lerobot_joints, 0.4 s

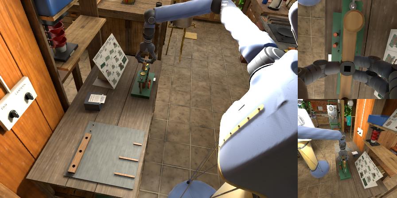R joints 106 66 -118 94 -74 5 107, 732 -600 242, 3 2 -100, 99 17 3, 21, tips 0 -24 158, 15 20 159, -15 20 160. Torso joints 900. Base. Camera 396 560 1116, 16 -67 -73, -95 -31 7
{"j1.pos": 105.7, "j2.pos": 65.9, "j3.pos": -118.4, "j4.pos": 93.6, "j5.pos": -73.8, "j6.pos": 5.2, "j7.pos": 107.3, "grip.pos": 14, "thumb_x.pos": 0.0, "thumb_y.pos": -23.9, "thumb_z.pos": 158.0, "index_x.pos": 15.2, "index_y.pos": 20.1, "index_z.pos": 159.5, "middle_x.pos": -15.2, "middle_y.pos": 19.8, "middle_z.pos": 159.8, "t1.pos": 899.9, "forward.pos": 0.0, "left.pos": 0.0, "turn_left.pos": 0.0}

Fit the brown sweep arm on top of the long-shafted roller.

{"j1.pos": 105.0, "j2.pos": 65.8, "j3.pos": -118.2, "j4.pos": 93.4, "j5.pos": -73.1, "j6.pos": 5.4, "j7.pos": 107.8, "grip.pos": 4, "thumb_x.pos": 0.0, "thumb_y.pos": -13.8, "thumb_z.pos": 153.7, "index_x.pos": 15.2, "index_y.pos": 11.2, "index_z.pos": 155.7, "middle_x.pos": -15.2, "middle_y.pos": 10.9, "middle_z.pos": 155.9, "t1.pos": 900.0, "forward.pos": 0.0, "left.pos": 0.0, "turn_left.pos": 0.0}
